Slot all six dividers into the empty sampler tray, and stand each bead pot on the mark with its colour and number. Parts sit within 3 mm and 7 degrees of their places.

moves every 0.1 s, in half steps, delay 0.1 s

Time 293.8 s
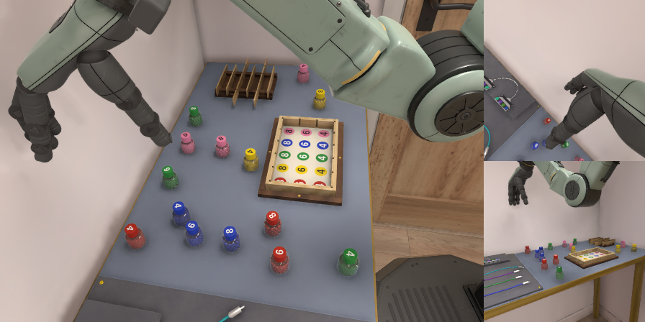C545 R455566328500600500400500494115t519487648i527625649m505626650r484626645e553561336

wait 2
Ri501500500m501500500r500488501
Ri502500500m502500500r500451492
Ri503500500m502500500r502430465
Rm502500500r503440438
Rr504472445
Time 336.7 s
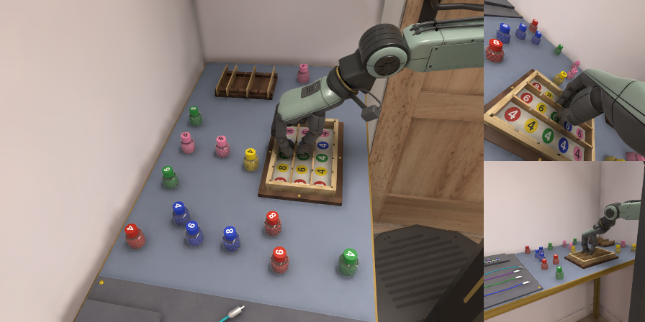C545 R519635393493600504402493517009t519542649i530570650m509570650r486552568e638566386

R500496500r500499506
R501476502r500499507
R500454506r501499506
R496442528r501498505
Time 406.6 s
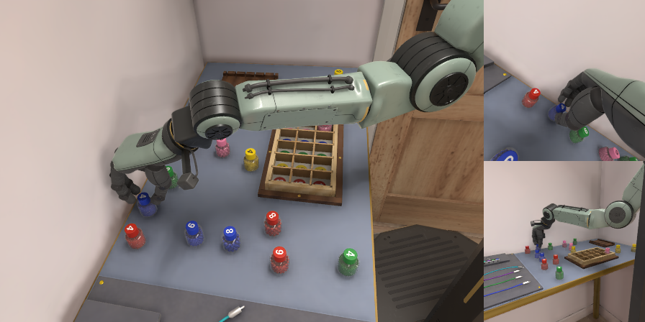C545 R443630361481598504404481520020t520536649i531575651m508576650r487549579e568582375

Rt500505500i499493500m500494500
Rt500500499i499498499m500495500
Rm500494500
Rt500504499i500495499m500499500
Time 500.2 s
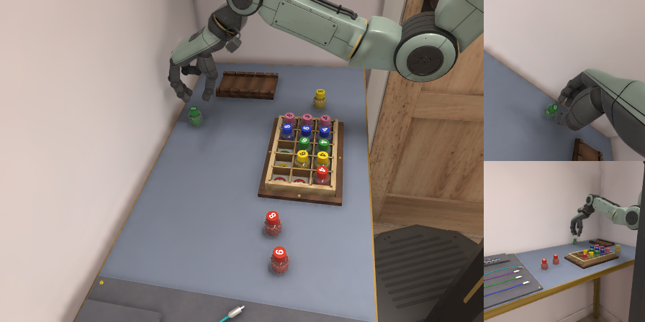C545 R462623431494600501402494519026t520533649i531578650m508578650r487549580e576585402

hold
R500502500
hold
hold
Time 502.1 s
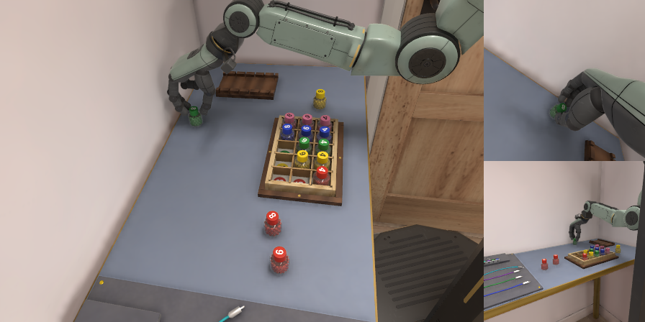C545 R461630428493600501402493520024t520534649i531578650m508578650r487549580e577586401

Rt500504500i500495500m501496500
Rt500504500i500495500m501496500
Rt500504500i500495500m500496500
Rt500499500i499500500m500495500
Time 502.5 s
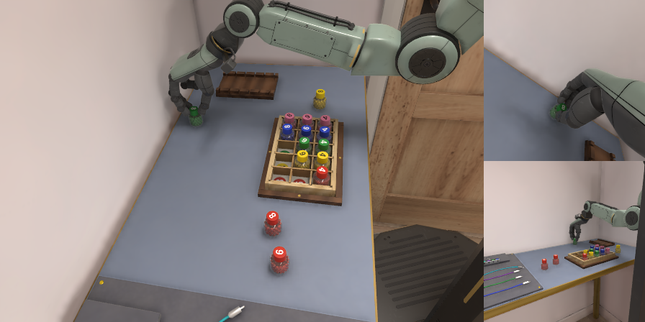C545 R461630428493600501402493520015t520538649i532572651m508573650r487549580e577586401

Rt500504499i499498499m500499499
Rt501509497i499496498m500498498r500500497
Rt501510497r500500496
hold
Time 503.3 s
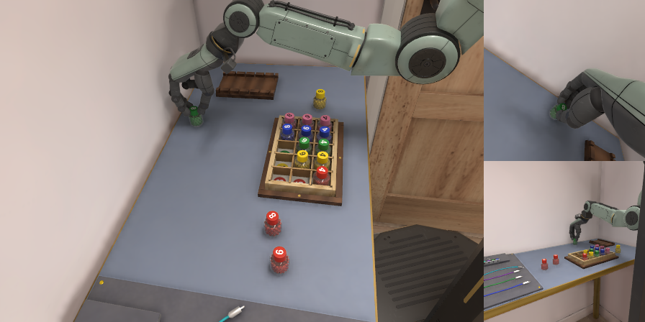C545 R461628428493600501402493520013t519540648i531572650m508572649r487549573e577586401

R514432492500492500500t501508498i499494498r500501497
R530426481500484500500t501509498m500496499r500501497
R556446465500472500500t501510498r500501497
R581474451499462498500t501511497i499494498
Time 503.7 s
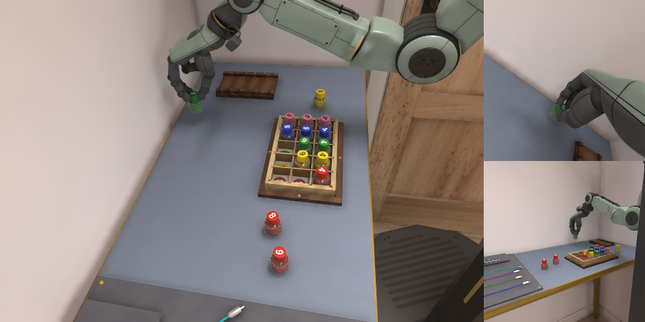C545 R466615425492600501401492511013t519540648i531571650m508572649r487550570e580588401

R592492444499458498500m500496498r499501498
R592498444499456498500
R594502443499456498500r500501499
R593504441499456498500
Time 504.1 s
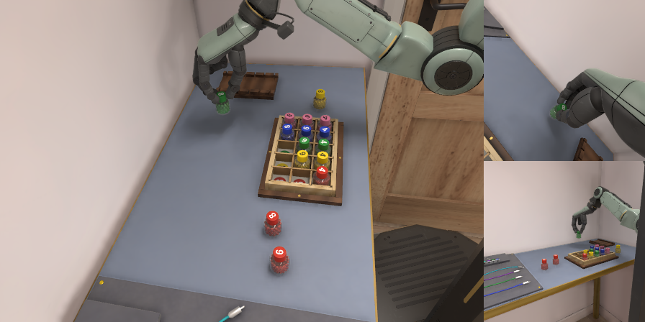C545 R486612413492600500402492480012t519540648i531571650m508572649r486551568e594593397

R593502441499458496500
R592504444497464497500
R583514448498476499500
R571524456499486498500
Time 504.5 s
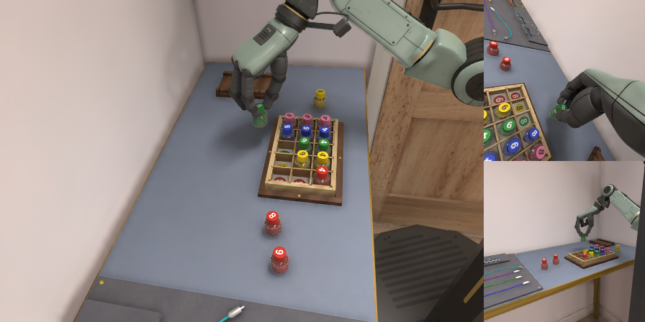C545 R506613400493600497412492453012t519540648i531571650m508572649r487551567e608597392

R546534472
R519540486
R505528496497500497500
hold
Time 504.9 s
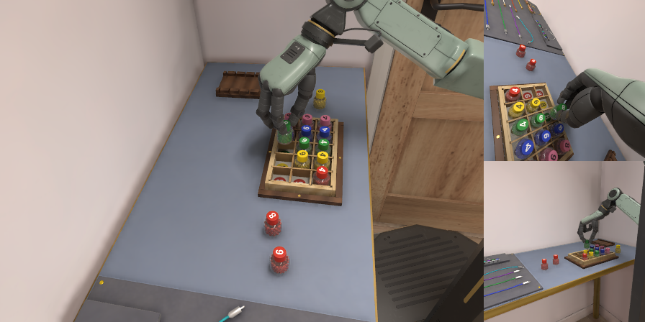C545 R514620395494600497414493450012t519540648i531571650m508572649r487551567e616598389

hold
hold
hold
hold
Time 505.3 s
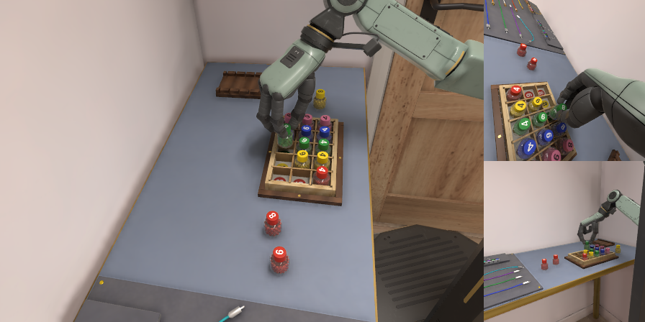C545 R514621395494600496414493450012t519540648i531571650m508572649r487551567e616598389

hold
R499504498
R501510498
R501514498
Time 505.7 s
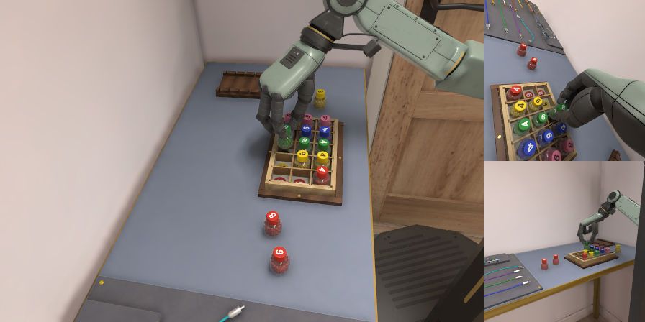C545 R514622395494600496414493450012t519540648i531571650m508572649r487551567e616598389

R500516500498500501500
R500518500
R500522500
R500520500
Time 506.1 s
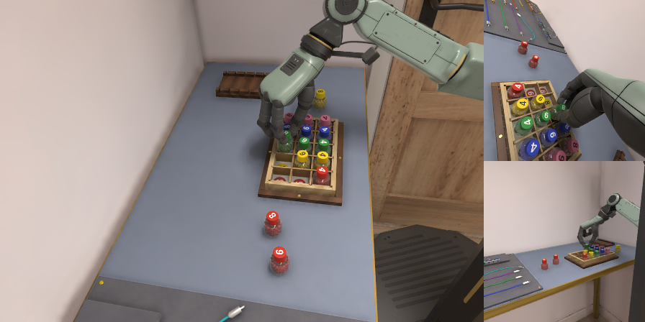C545 R514627394494600495414493450012t519540648i531571650m508572649r487551567e618598389

R500514500
R500510500
R500506500
hold
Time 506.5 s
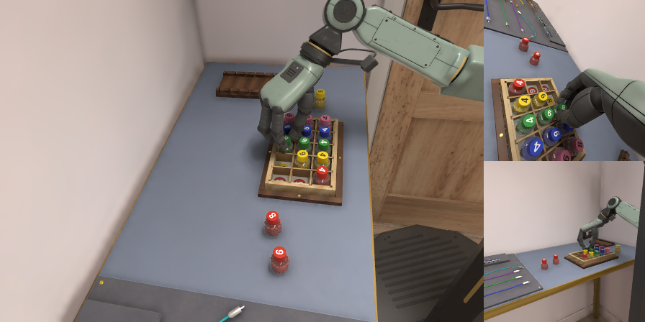C545 R514629394494600495414493450012t519540648i531571650m508572649r487551567e618598388

hold
R500500500t502508498i499495499m500497499
Rt501503500i500498500m500499500
R500502500t500499500i500501500m500501500
hold
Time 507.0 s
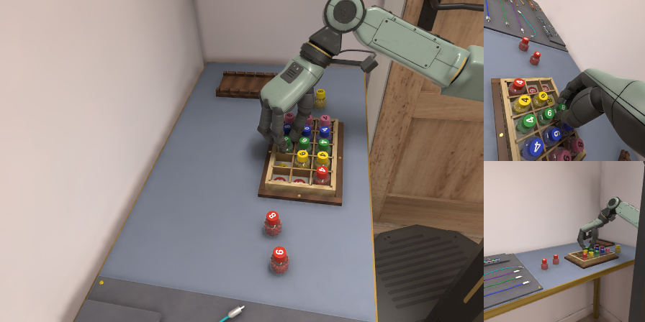C545 R514629395494600495414493450014t519539649i531572651m508573650r487551567e619598388

Rt500499500m500501500
Rt500499500i500501500m500501500
Rt500497500i500503500m500503500
Rt500495500i500507500m500506500r500499503
Rt500496500i500505500m500504500r500498507
Rt500498500r500497508
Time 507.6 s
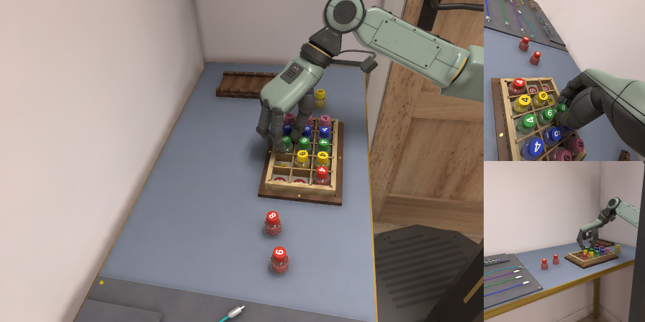C545 R514629394494600495414493450026t519533649i531579650m508578650r487550572e619598388

R500496500i499500500r500498508
R501478498
R499460490r500500503
R493460462r500500502
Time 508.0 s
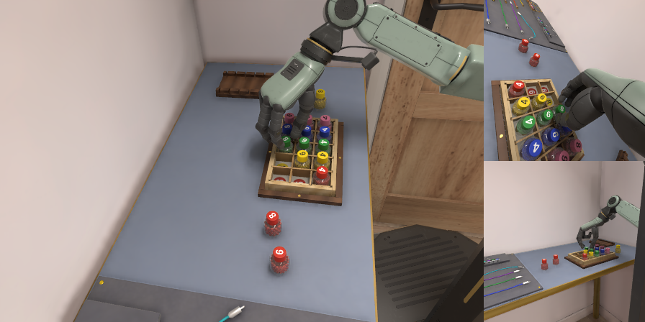C545 R514624393494600496414493450026t519533649i530579650m508578650r487548578e618598389

R489470434
R488486416
R487496406
R488500403
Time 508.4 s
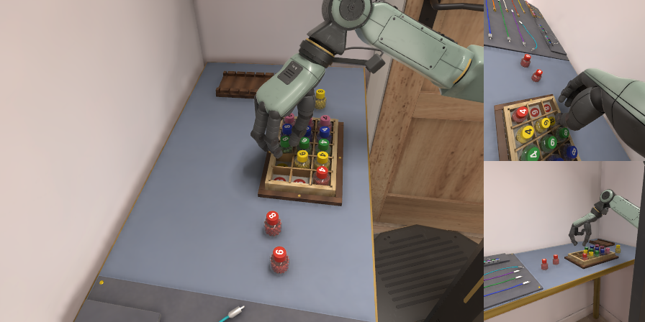C545 R511620376495600496414493450026t519533649i530578650m508578650r487548580e617598388

R486500404501500502500
R486500402
R485500400
R486502402
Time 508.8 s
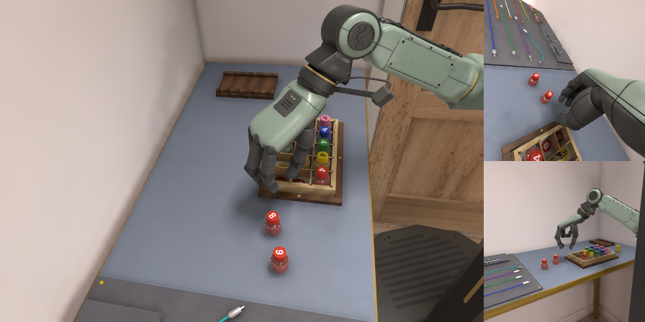C545 R508620351494600497414493450026t519533649i530578650m508578650r487548580e614598386

R486500404
R489502412
R491504426
R493514448500498500500
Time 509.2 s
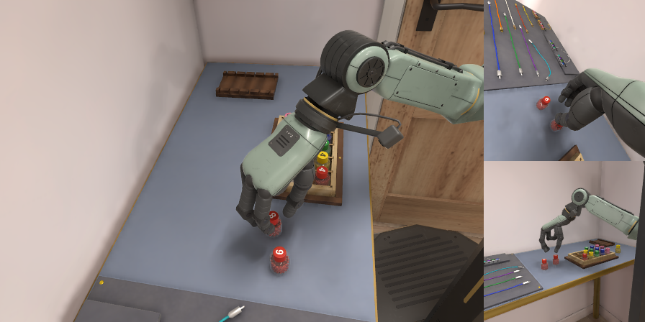C545 R505621333494600497414493450026t519533649i530578650m508578650r487548580e608597382

R495520468
R498516486
hold
hold
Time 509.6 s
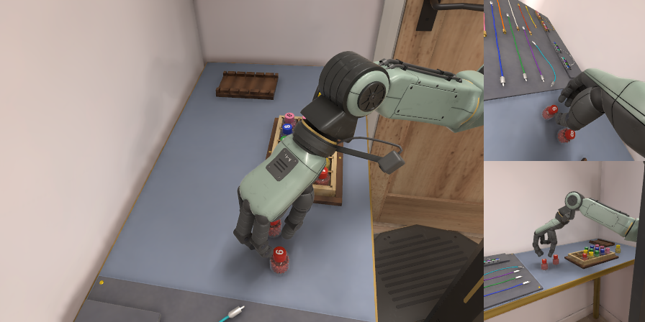C545 R505624330494600497414493449026t519533649i530578650m508578650r487548580e607597381

hold
hold
R505512494
R509524489
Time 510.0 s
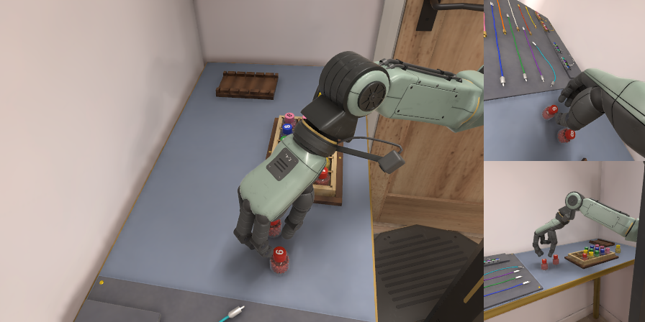C545 R505625330494600497414493449026t519533649i530578650m508578650r487548580e608597381

R509528489
R505526494
R501516498
hold
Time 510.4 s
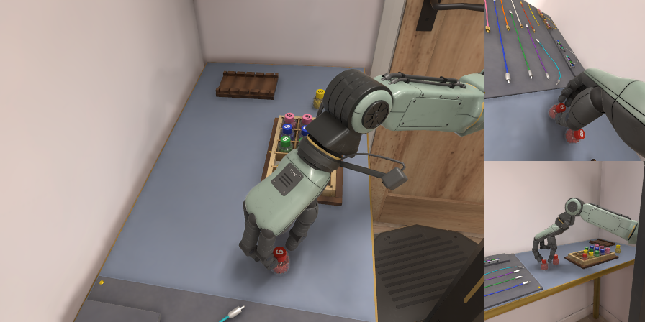C545 R506630328494600497414493449026t519533649i530578650m508578650r487548580e610597382

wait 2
Rt501504500i500496500m500497500
Rt501506500i500494500m500495500
Ri500494500
Rt500505500i500494500m500495500
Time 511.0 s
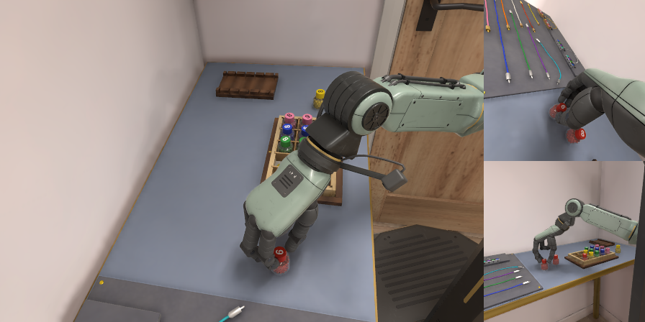C545 R506630328494600497414493449018t520537649i530574650m508575650r487548580e610597382

Rt500500499i500499499m500495500
Ri500499499m500495500
Rt500503499i500497499m500500499
Rt501508498i500495499m500500499r500501499
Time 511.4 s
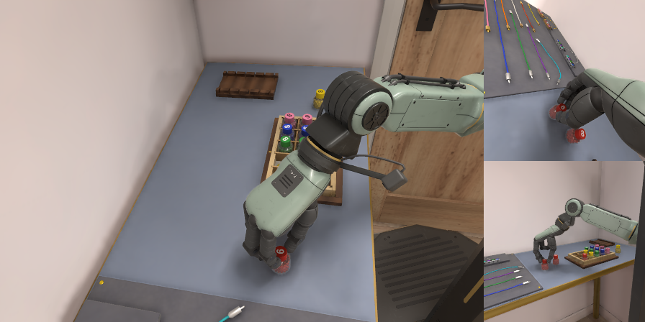C545 R506630328494600497414493449015t519537648i531572650m508570650r487548580e610597382

Rt501512498i499494499m500499499r500500496
Rt501510498m500497499
Ri499494498r500500496
Ri499493498r500500497
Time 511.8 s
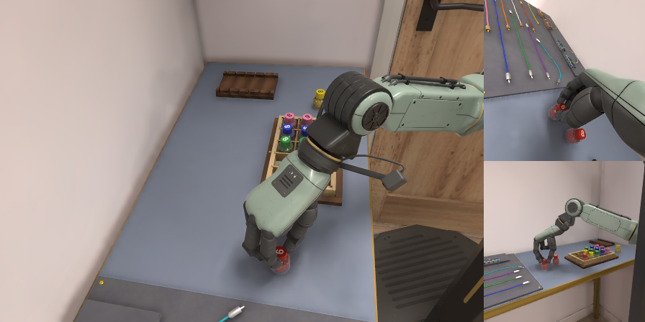C545 R506630328494600497414493449013t519539649i531572651m508571650r487548576e610597382

R500488500r500500497
R500466500t501509498r500500497
R502444508
R506426519t502510498r500501497
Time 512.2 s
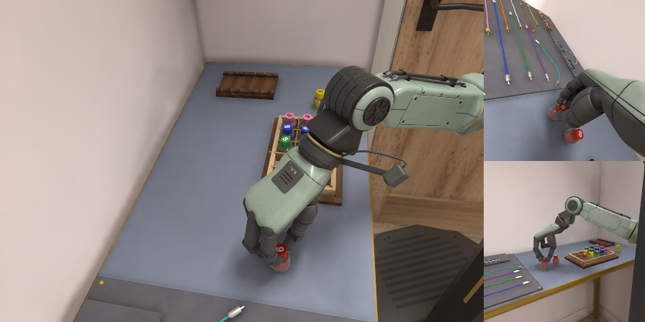C545 R506625328494600497414493449013t519539649i531572650m508571650r487548572e608597381

R512434542t502511497m500496498r500501497
R521458573t502512497i498492498r500501497
R530480593r500501498
R531492599i498492497r500502499
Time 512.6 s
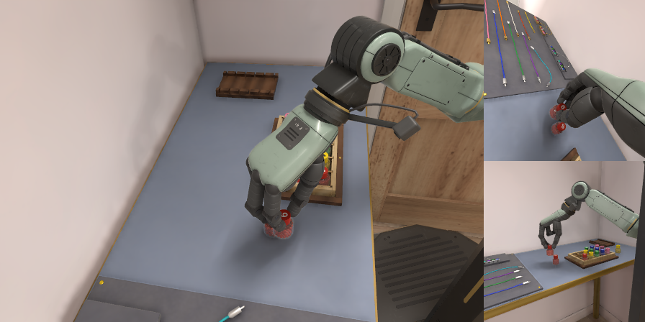C545 R511613343493600496414493449013t519540649i531572651m508571649r487550568e612597384

R529500600r500502499
R529502600
R528508594
R524520582
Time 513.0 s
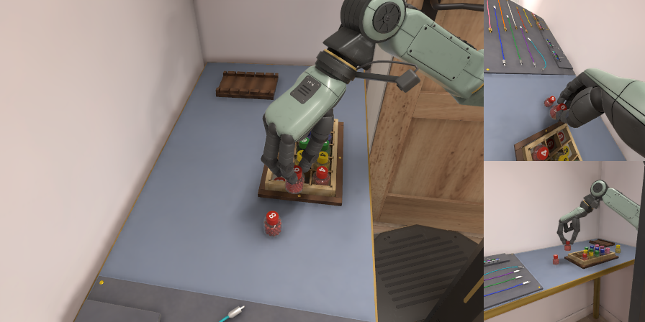C545 R517613362493600496414492449013t519539649i531572650m508571649r487552568e621598387

R520530561
R512540532
R503534512
R501516502
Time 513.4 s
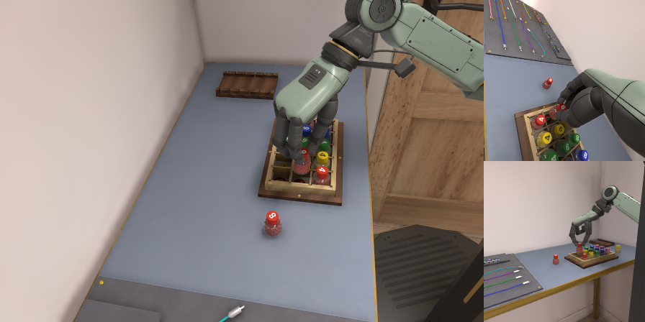C545 R520620373494600496414493449013t519539649i531572650m508571649r487552568e626598387

hold
hold
hold
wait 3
R498504501499500496500
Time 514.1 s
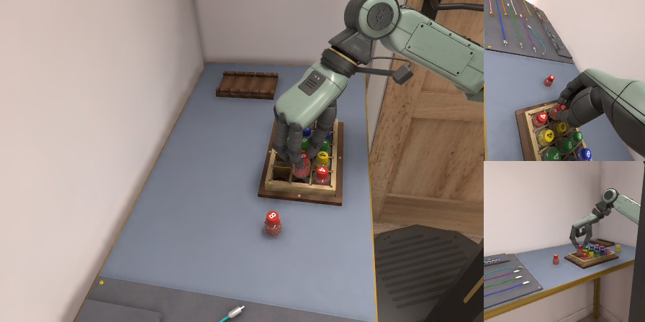C545 R520621373494600497414493449013t519539649i531572650m508571649r487552568e626598387

R496508501498500494500
R496512499
R498516499
R500520500
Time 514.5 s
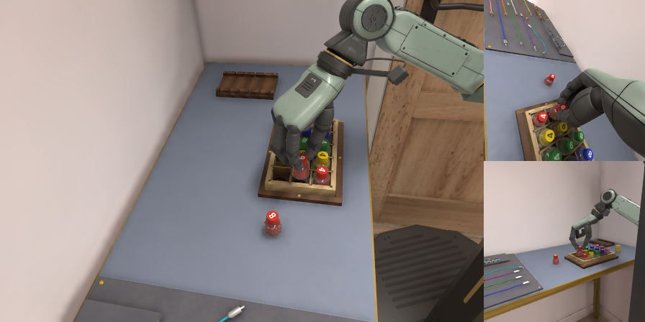C545 R519623373497600496414495449013t519539649i531572650m508571649r487552568e625598387

R502522501
R502520499
R500516500
R500510500
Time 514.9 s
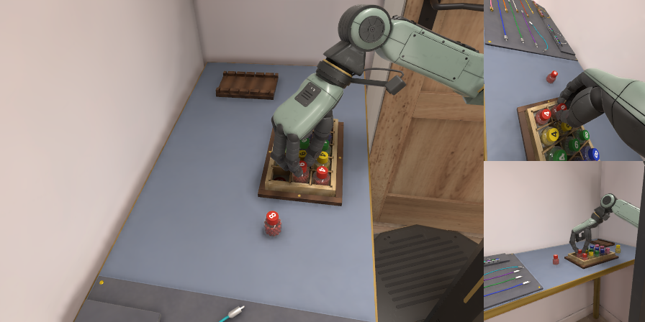C545 R520627373497600496414495449013t519539649i531572650m508571649r487552568e627598386

R500506500
hold
hold
hold
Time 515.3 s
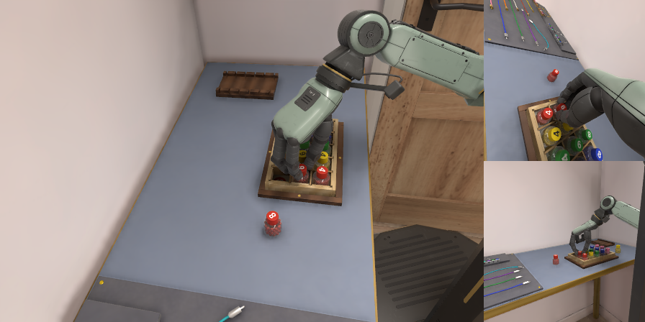C545 R520629373496600496414495449013t519539649i531572650m508571649r487552568e627598386

Rt501506499i499495499m500499500
Rt501500500i500499500m500499500
Rt500499500i500501500m500501500
hold
Rt500500499i500501500m500502500
Rt500499500i500501500m500502500
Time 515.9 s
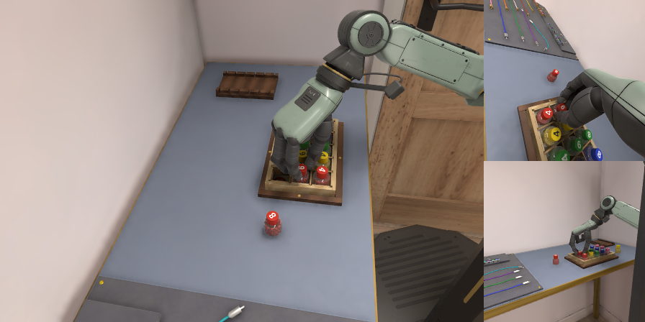C545 R520629373496600496414495449016t519537649i531574651m508572649r487552568e627598386

Rt500495500i500505500m500506500r500500501
Ri500506499m500506500r500498505
Rt500497499i500504499r500497508
Rr500497508
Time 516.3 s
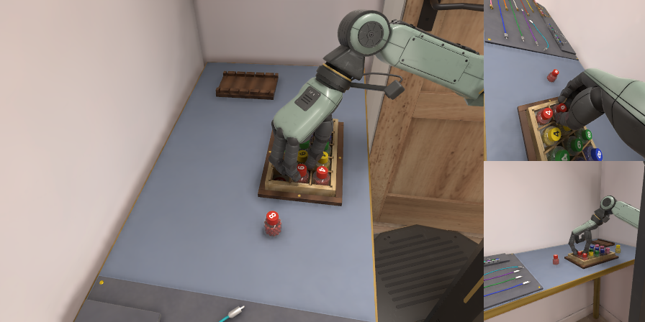C545 R520629373496600496414495449026t519533649i531579650m508579649r487549574e627598386

R501488502t500501500r500499506
R502466506r500500504
R507458525500502500500
R516468556500506500500
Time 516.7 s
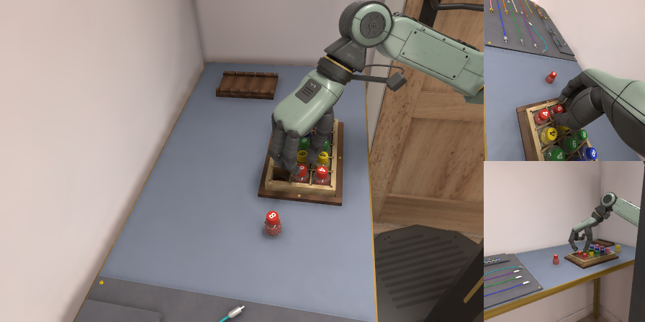C545 R521622377496600496413495450026t519534649i531579650m508579649r487549579e626598386

R522482581500510500500r500500501
R526492595500512500500
R529498600500514500500
R528502602502516499500
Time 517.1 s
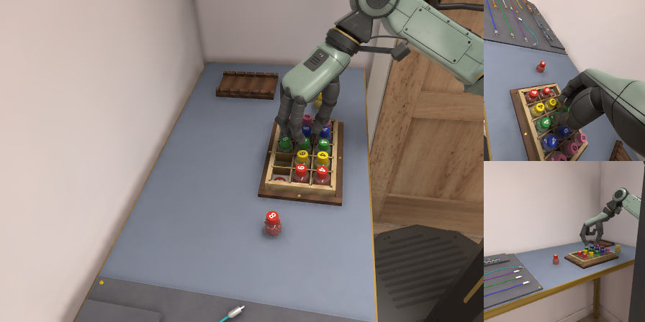C545 R526620395495600496410493458026t519534649i531579650m508579649r487549580e627598385

R528502602502518499500
R528502602502518499500
R528502602504518499500
R528500602504518499500
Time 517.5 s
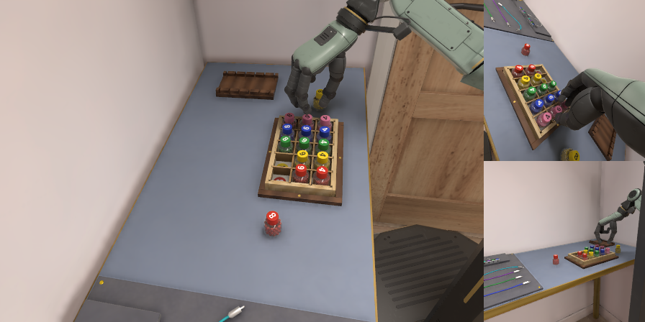C545 R533620421494600497404493472026t519534649i531579650m508579649r487549580e626598384

R526502596502516499500
R524502589502512499500
R519508572502510499500
R514520546502508499500
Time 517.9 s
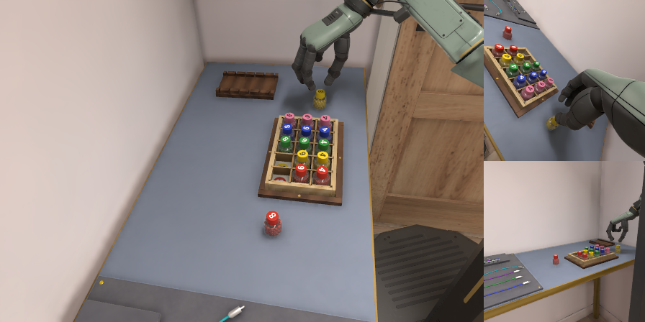C545 R538621437493600497402493480025t519534649i531579650m508579649r487549580e621598388

R507520525
R503510510
hold
hold
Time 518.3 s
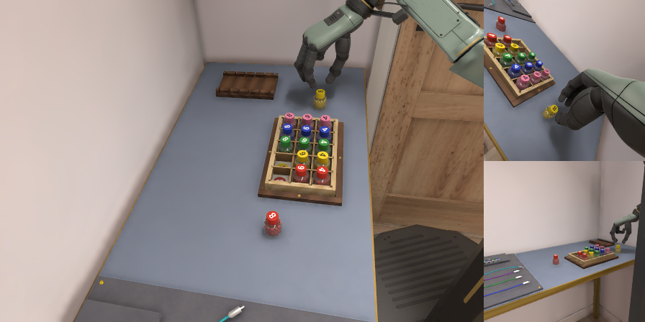C545 R539624441493600498402493482025t519534649i531579650m508579649r487549580e621598389

hold
hold
R502512491
R502526485
R502530487
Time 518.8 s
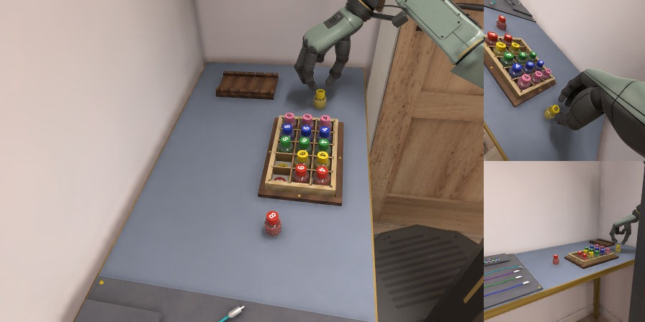C545 R539627438493600498402493482025t519534649i531579650m508579649r487549580e623598387

R502528493
R501518498
hold
hold
